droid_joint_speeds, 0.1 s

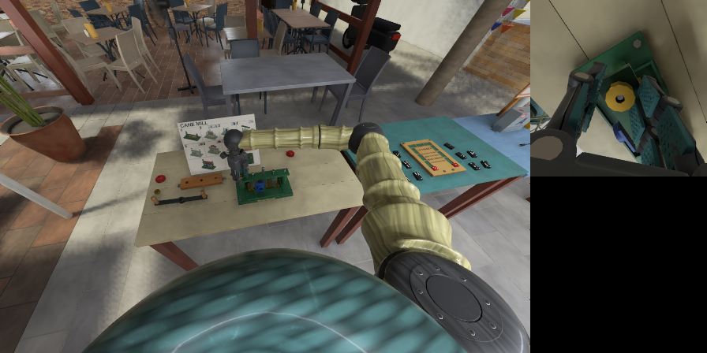R joints 75 36 89 103 76 83 30, 710 -73 136, 0 0 -100, 61 -79 0, 39. Torso joints 800. Base. Head -17 51. Camera 123 -23 843, 60 -18 -78, -29 -96 0

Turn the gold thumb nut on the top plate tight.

[0.02, 0.00, -0.04, 0.00, 0.04, -0.04, -1.95, 0.66, 0.000, 0.000, 0.000, 0.00, 0.00, 0.00]
